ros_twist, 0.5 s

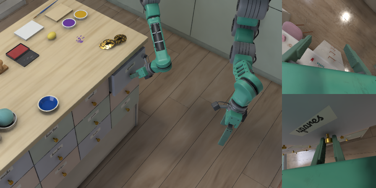R 167 -276 43, 25 -69 -68, -94 0 -34, 21. L 476 405 433, 22 -10 -97, -91 -37 -17, 104. Base. Camera 1396 652 1694, -53 -37 -76, -59 80 2

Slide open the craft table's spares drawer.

right_twist: {linear: {x: 0.000, y: 0.198, z: 0.001}, angular: {x: 0.00, y: 0.00, z: 0.00}}
right_gripper: {position: 0.000}
left_twist: {linear: {x: 0.000, y: 0.000, z: 0.000}, angular: {x: 0.00, y: 0.00, z: 0.00}}
left_gripper: {position: 0.104}
cmd_vel: {linear: {x: 0.000, y: 0.000}, angular: {z: 0.000}}
